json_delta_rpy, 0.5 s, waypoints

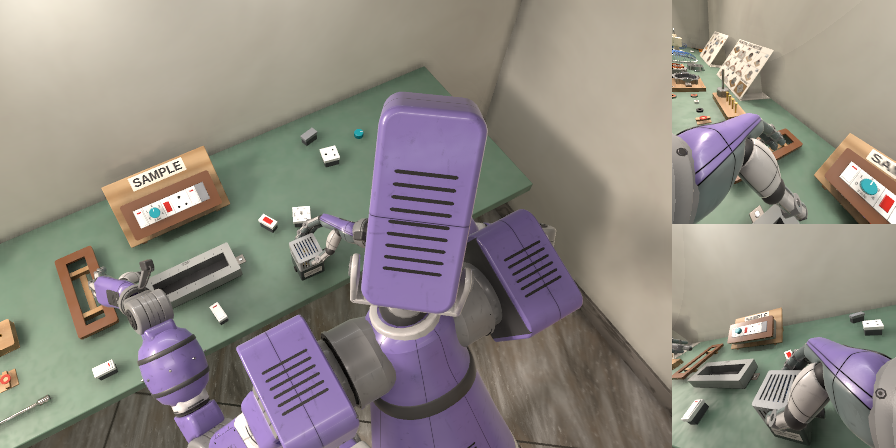R 436 -4 84, 4 78 -63, 100 -4 0, 56, tips 16 12 124, 21 82 125, 4 83 125, -11 83 122. L 561 380 130, 67 -31 -67, -42 -91 1, 87, tips 15 5 125, 21 -98 126, 4 -98 126, -13 -99 122. Base. Camera -155 229 1210, 47 -24 -85, -49 -87 -2

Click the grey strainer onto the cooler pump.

{"right": {"position": {"x": -0.1, "y": -0.7, "z": 3.6}, "rotation": {"roll": -0.2, "pitch": 0.5, "yaw": -0.3}, "grip": 0.43, "thumb": {"thumb_x": -0.1, "thumb_y": 37.0, "thumb_z": -9.0}, "index": {"index_x": -0.9, "index_y": -21.8, "index_z": -3.7}, "middle": {"middle_x": -0.1, "middle_y": -10.7, "middle_z": -1.9}, "ring": {"ring_x": 0.2, "ring_y": -5.7, "ring_z": -0.3}}, "left": {"position": {"x": 0.2, "y": -0.5, "z": -0.3}, "thumb": {"thumb_x": 0.0, "thumb_y": -0.1, "thumb_z": 0.0}, "middle": {"middle_x": 0.0, "middle_y": 0.1, "middle_z": 0.2}, "ring": {"ring_x": 0.0, "ring_y": 0.1, "ring_z": 0.0}}, "base": {"forward": -0.1, "left": 0.2, "turn_left": 0.0}}
